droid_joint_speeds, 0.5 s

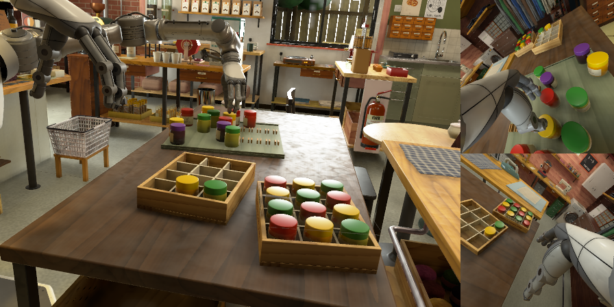R joints 75 73 -35 97 -104 94 -142, 616 -291 254, 0 0 -100, 100 0 0, 104, tips 9 -10 133, 25 112 135, 6 113 135, -11 113 131. L joints 81 78 -74 70 130 -70 -56, 689 474 96, 0 -1 -100, -49 87 -1, 52, tips 13 -17 134, 26 -85 136, 7 -85 135, -11 -44 71. Torso joints 580. Base. Camera 938 -800 365, -17 93 -32, 98 20 6

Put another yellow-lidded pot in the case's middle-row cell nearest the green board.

[0.00, 0.00, 0.00, 0.00, 0.00, 0.00, 0.00, 0.00, 0.000, 0.000, 0.000, 0.000, 0.000, 0.000, 0.000, 0.000, 0.000, 0.000, 0.000, 0.000, -0.01, -0.01, 0.01, -0.19, 0.04, -0.11, -0.14, 0.49, 0.000, 0.000, 0.000, 0.000, 0.000, 0.000, 0.000, 0.000, 0.000, 0.000, 0.000, 0.000, -0.001, 0.000, 0.000, 0.000]
